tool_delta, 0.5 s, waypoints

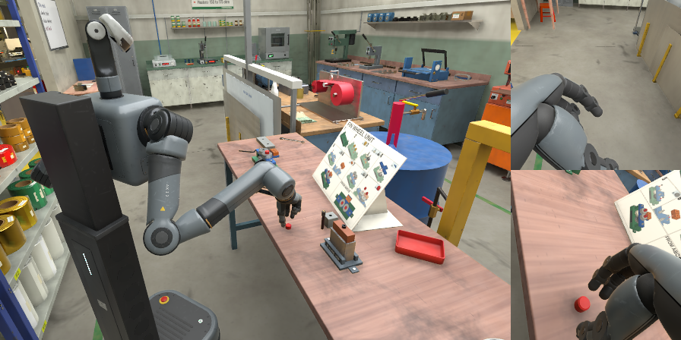R 91 610 851, 0 100 0, 46 0 89, 40, tips 16 18 124, 26 75 124, 6 75 125, -13 40 66. L -713 549 1493, 58 78 23, 47 -9 -88, 36, tips 17 -10 123, 27 -82 125, 6 -44 75, -13 -40 66. Base. Camera 1485, -1 44 90, 100 3 0

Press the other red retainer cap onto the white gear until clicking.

R501517523500500500501t500500500i500500500m500500500r500500499 L500500500500500500499t500500500i500499500m500500500r500500500
